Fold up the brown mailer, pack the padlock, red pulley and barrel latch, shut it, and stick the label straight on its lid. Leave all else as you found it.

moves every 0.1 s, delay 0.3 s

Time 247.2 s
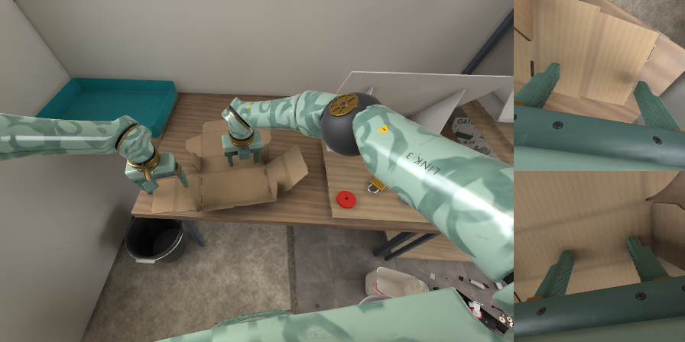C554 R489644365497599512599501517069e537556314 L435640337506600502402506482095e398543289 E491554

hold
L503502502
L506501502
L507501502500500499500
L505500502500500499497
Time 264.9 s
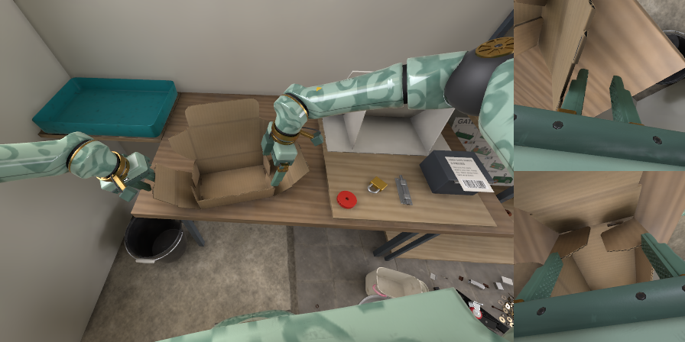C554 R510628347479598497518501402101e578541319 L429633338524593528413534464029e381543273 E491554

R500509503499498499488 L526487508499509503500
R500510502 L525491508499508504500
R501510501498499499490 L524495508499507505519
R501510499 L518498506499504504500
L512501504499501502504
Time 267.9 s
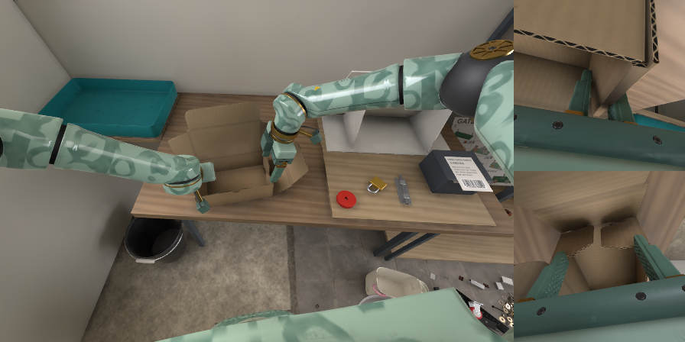C554 R509628349479598497520501402083e576541319 L458637348492582556402504481019e413544297 E491554

hold
hold
hold
hold
L494505507496499503511
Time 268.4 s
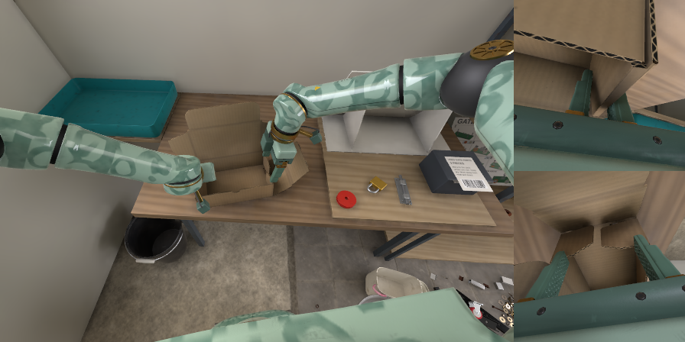C554 R509628349479598497520501402083e576541319 L458637348491582556402503481019e413544297 E491554

L494505512495499502500
L497505512
L499503505500500502491
L498503501
L496502500501500501480
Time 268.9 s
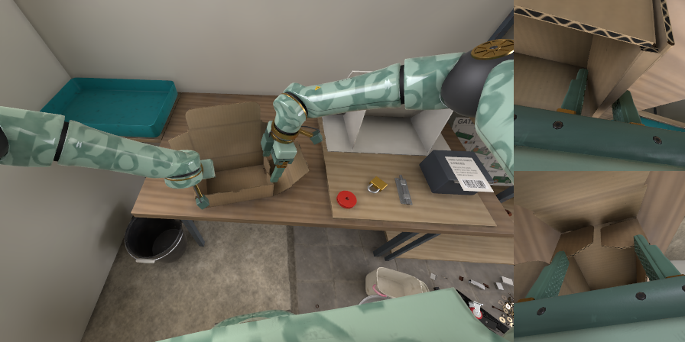C554 R510628348479598497520501402084e577541319 L457638351491584553402502480030e414544297 E491554

L492502500
L494502500501500501494
L495502500501500501495
L496502501501500501495
hold
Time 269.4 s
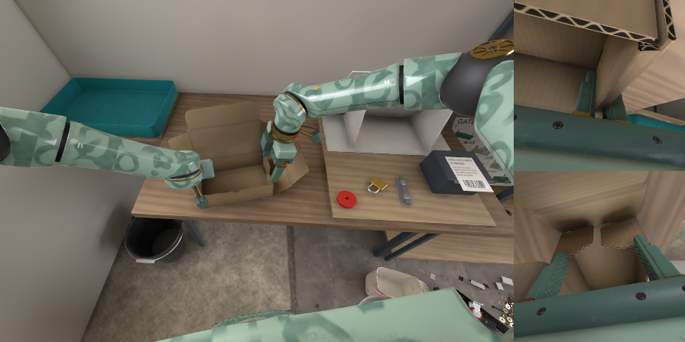C554 R509628349479598497520501402083e577541319 L456639351490583554402501480009e415544297 E491554

L496501501
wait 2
L496508500503500501508
L496514500506500502500
L496518500505500502508
L496516500
L496515500
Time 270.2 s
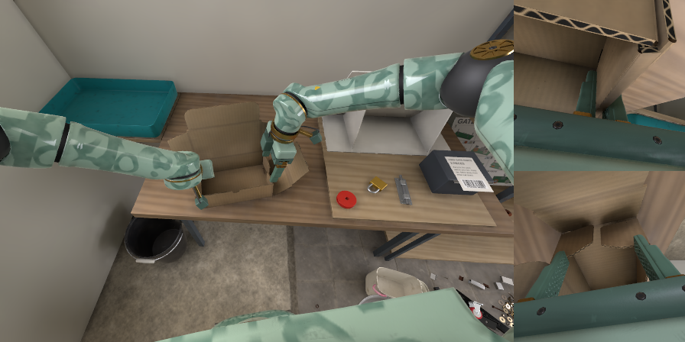C554 R509628349479598497520501402083e576541319 L456639351489583555402501480009e414544297 E491554

L496516500
L496516501
L496516501503500501514
hold
hold
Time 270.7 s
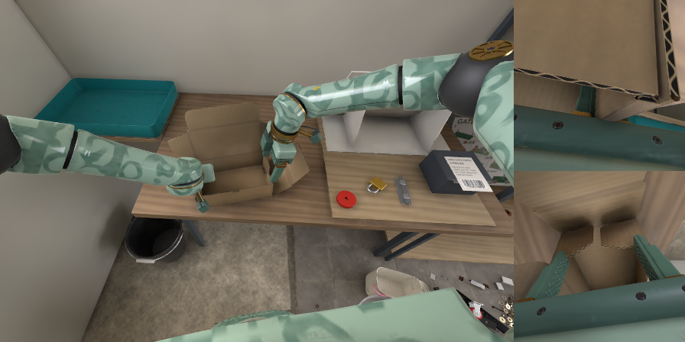C554 R509628349479598497520501402083e576542320 L456642351489582557402501480010e415547297 E491554

L496509502
L496505502
L496504502
hold
hold
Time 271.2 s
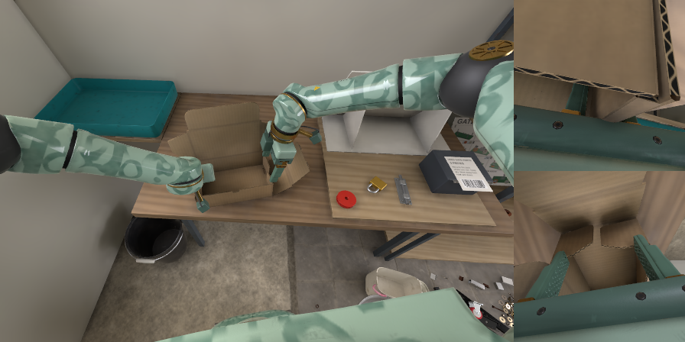C554 R509628349479598497520501402083e576542319 L456642351489582556402501480024e415547297 E491554

hold
R504496499499497499497
R507484499500493499491
R509480500501488500500
R511485498502485500493
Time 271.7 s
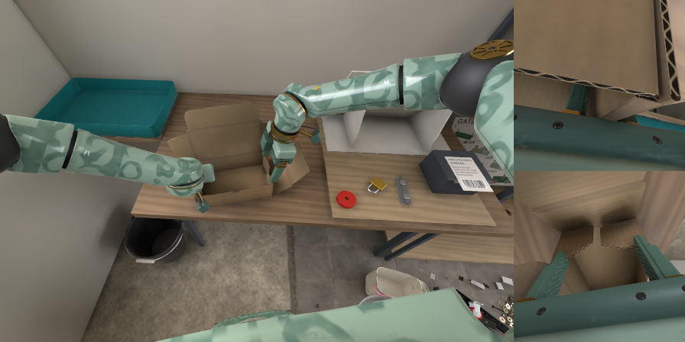C554 R509628349479598497520501402083e576541319 L456641351488581557402500480024e415547297 E491554

R513490498503483500500
R513491499503483501493
R512491499503483501500
R513491500504483501494
R513492500504483500500
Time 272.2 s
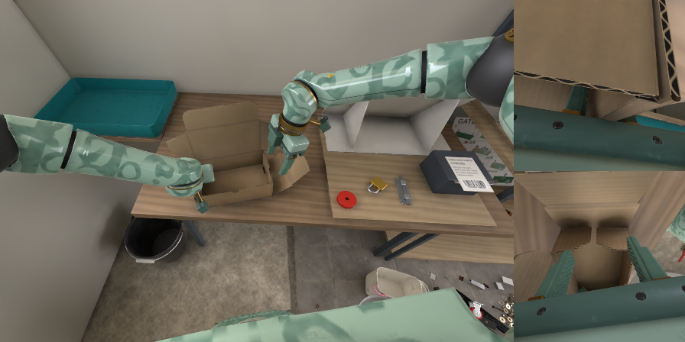C554 R515621347480598496541504409067e582536318 L455641350488581557402500480024e415547297 E491554

R514493500504483500495
R514494502504483500500
R515496505505484501496
R516499508506484500500e510495495
R517501510507484500496e510496495
